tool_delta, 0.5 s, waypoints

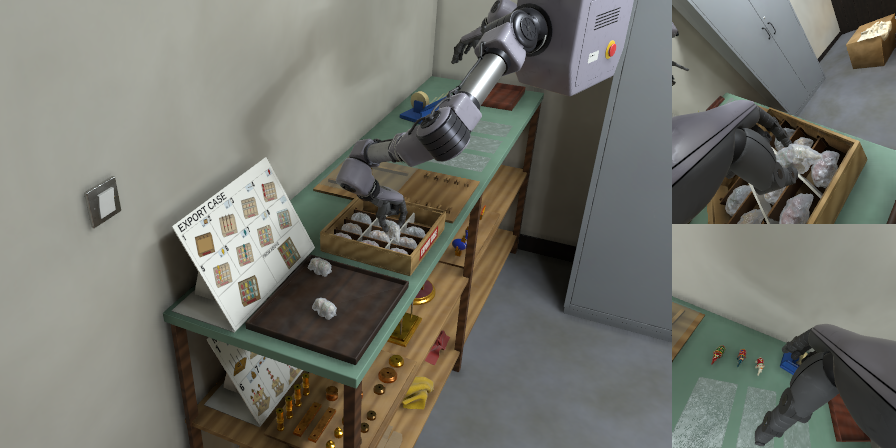R 463 736 2322, 0 100 0, -70 0 72, 96, tips 15 -12 123, 26 105 124, 5 106 125, -16 106 122, -40 102 103. L 154 965 1607, 9 99 6, -80 11 -59, 14, tips 14 -26 124, 22 -67 125, 5 -44 63, -12 -42 56, -28 -39 51. Base. Camera 1081, 0 51 86, 100 0 0

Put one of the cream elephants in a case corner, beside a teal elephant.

R500500500t500500500 L431401511497491434486t505478493i498522492m500500499r500500500l500500500
